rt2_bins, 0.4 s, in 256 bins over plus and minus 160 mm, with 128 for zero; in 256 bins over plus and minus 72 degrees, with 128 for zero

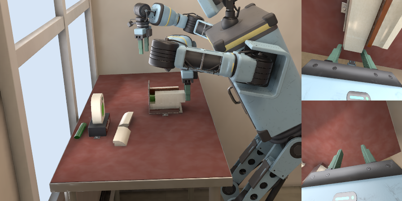R 478 -444 1066, 1 1 -100, -41 -91 -1, 56. L 287 -31 952, 0 1 -100, -1 -100 -1, 60. Base. Camera 419 1662 1556, 2 -94 -34, -100 0 -5

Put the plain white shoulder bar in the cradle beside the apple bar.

0 128 128 128 128 128 128 125 127 128 128 128 128 128 210 128 128 128
